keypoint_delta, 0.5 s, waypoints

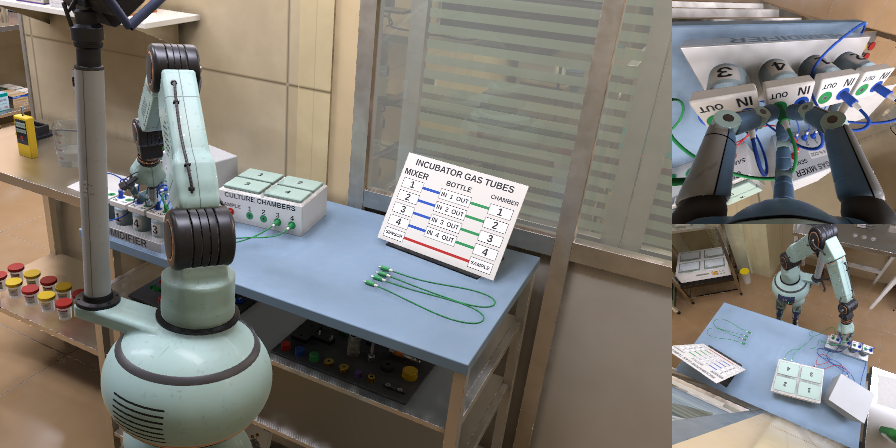R -490 773 1789, -18 91 37, -47 -41 78, 11, tips 0 -15 145, 11 5 145, -12 6 146. Base. Camera 897, 2 42 91, 100 -5 0

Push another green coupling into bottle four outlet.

R501495499509507485492492514t500493502i508506501m491507501
